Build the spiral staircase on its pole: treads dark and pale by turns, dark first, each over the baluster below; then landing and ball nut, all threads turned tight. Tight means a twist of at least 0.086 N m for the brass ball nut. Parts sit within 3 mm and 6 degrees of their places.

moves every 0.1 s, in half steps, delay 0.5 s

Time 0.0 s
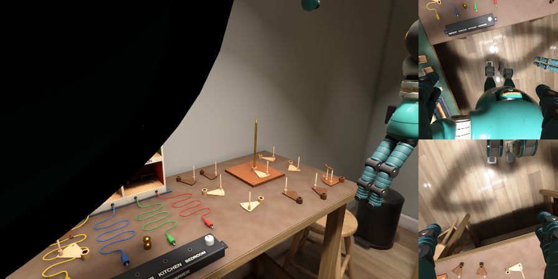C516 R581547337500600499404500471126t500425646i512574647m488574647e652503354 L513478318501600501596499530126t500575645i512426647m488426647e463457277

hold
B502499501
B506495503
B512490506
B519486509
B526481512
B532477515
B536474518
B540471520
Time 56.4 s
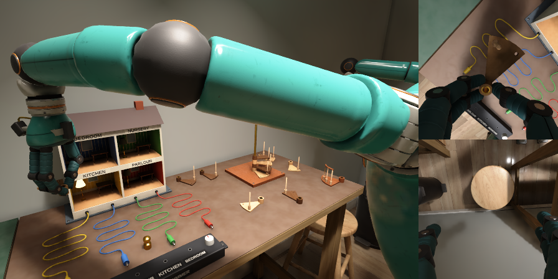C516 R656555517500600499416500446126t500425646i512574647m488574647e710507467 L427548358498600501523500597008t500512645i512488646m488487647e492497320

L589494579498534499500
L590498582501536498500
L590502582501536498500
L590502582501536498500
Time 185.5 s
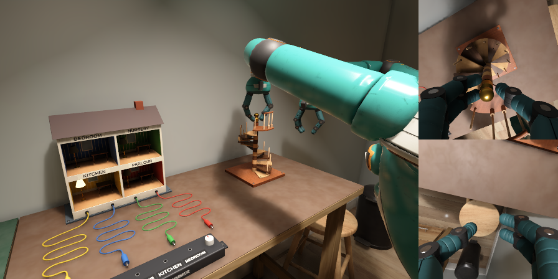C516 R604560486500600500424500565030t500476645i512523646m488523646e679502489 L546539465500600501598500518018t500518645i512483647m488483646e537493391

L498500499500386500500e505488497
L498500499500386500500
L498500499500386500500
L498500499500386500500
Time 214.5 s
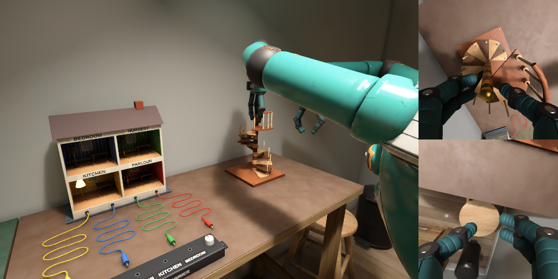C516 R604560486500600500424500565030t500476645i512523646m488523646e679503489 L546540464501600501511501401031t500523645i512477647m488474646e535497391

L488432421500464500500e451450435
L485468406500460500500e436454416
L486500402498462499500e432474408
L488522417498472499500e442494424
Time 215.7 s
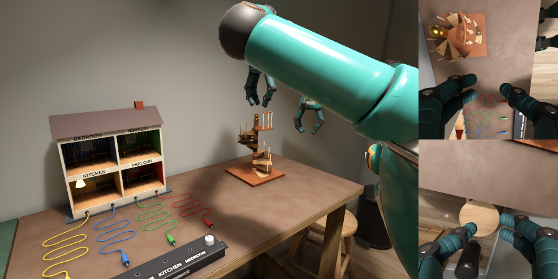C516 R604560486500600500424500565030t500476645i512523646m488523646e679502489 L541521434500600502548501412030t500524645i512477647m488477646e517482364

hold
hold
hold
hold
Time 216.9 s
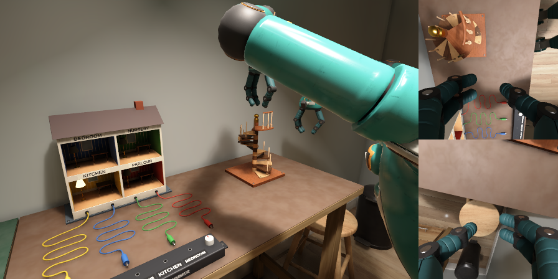C516 R604560486500600500424500565030t500476645i512523646m488523646e679502489 L541521434501600501548501412030t500524645i512477647m488477646e517482365

done
